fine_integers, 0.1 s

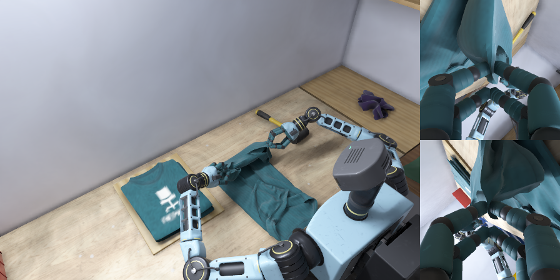R 546 -139 1012, 20 86 -47, -64 -25 -73, 0, tips 18 -8 130, 19 7 129, -19 4 130, -19 -7 130. L 541 124 1013, 19 -86 -47, 64 -26 73, 0, tips 19 9 129, 19 -6 128, -19 -5 127, -19 5 127. Base. Camera -155 610 2049, 60 -37 -71, -56 -83 -5
54631,-13851,101183,-18922,8335,2336,0,1828,-830,12997,1857,675,12947,-1857,386,12956,-1857,-721,12985,54074,12408,101347,19006,8284,-2343,0,1909,934,12892,1857,-550,12774,-1857,-474,12747,-1857,519,12729,0,0,0

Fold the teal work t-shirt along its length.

54566,-13852,101128,-18953,8339,2304,0,1842,17,12642,1857,-561,12381,-1857,-877,12328,-1857,545,12325,53987,12437,101330,19031,8270,-2308,0,1871,-911,11872,1857,2015,11135,-1857,1903,11211,-1857,-1858,11200,-8,-3,-1
